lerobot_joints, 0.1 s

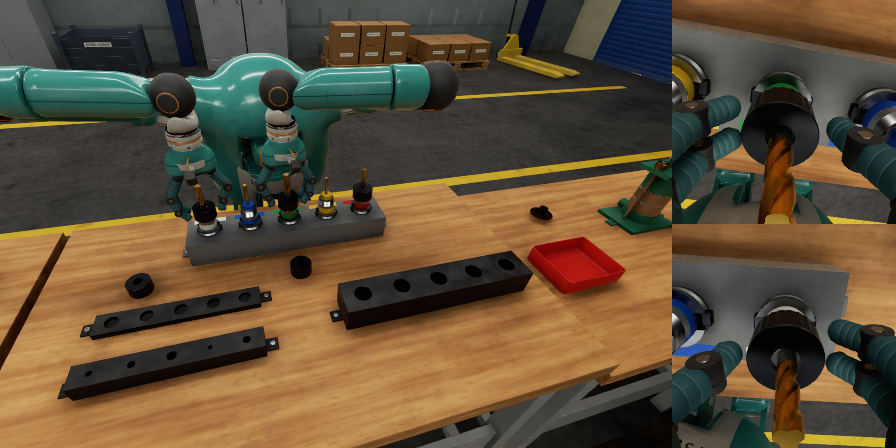R joints 121 79 -74 133 -68 88 -15, 352 -170 124, -1 0 -100, 12 -99 -1, 53, tips 0 -35 145, 12 35 146, -12 35 147. L joints 126 46 -74 118 -71 88 16, 354 8 125, -1 0 -100, 12 -99 0, 54, tips 0 36 145, 12 -35 147, -12 -35 147. Torso joints 408. Base. Camera 969 -61 549, -74 22 -63, 26 96 3
{"right_j1.pos": 120.9, "right_j2.pos": 78.5, "right_j3.pos": -74.1, "right_j4.pos": 133.3, "right_j5.pos": -67.8, "right_j6.pos": 88.0, "right_j7.pos": -14.8, "right_grip.pos": 42, "right_thumb_x.pos": 0.0, "right_thumb_y.pos": -35.4, "right_thumb_z.pos": 145.0, "right_index_x.pos": 11.5, "right_index_y.pos": 35.3, "right_index_z.pos": 146.5, "right_middle_x.pos": -11.5, "right_middle_y.pos": 35.0, "right_middle_z.pos": 146.8, "left_j1.pos": 125.8, "left_j2.pos": 46.1, "left_j3.pos": -73.8, "left_j4.pos": 117.8, "left_j5.pos": -70.7, "left_j6.pos": 88.3, "left_j7.pos": 16.4, "left_grip.pos": 43, "left_thumb_x.pos": 0.0, "left_thumb_y.pos": 36.1, "left_thumb_z.pos": 145.3, "left_index_x.pos": 11.5, "left_index_y.pos": -34.9, "left_index_z.pos": 146.6, "left_middle_x.pos": -11.5, "left_middle_y.pos": -34.9, "left_middle_z.pos": 147.0, "t1.pos": 408.2, "forward.pos": 0.0, "left.pos": 0.0, "turn_left.pos": 0.0}

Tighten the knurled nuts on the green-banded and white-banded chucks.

{"right_j1.pos": 119.5, "right_j2.pos": 78.5, "right_j3.pos": -72.6, "right_j4.pos": 133.4, "right_j5.pos": -67.8, "right_j6.pos": 88.5, "right_j7.pos": -40.7, "right_grip.pos": 43, "right_thumb_x.pos": 0.0, "right_thumb_y.pos": -35.7, "right_thumb_z.pos": 145.1, "right_index_x.pos": 11.5, "right_index_y.pos": 35.4, "right_index_z.pos": 146.7, "right_middle_x.pos": -11.5, "right_middle_y.pos": 34.9, "right_middle_z.pos": 146.9, "left_j1.pos": 128.6, "left_j2.pos": 47.1, "left_j3.pos": -77.3, "left_j4.pos": 118.1, "left_j5.pos": -69.3, "left_j6.pos": 85.3, "left_j7.pos": 40.8, "left_grip.pos": 43, "left_thumb_x.pos": 0.0, "left_thumb_y.pos": 35.8, "left_thumb_z.pos": 145.3, "left_index_x.pos": 11.5, "left_index_y.pos": -35.2, "left_index_z.pos": 146.7, "left_middle_x.pos": -11.5, "left_middle_y.pos": -35.6, "left_middle_z.pos": 147.0, "t1.pos": 408.5, "forward.pos": -0.1, "left.pos": 0.2, "turn_left.pos": 0.0}
